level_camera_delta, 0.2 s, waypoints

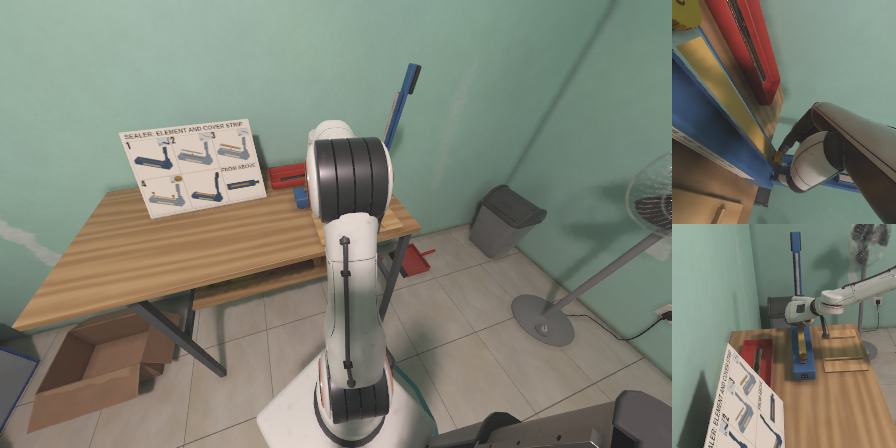R 107 476 803, 70 71 13, -14 -6 99, 10, tips 20 44 176, 22 87 178, 10 64 90, -14 61 80, -31 59 73. Base. Camera 566, 0 69 73, 100 0 0

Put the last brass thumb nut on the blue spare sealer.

R500500500500500500502t505493500i499503500m499500503r499499503l501500502 B500500500
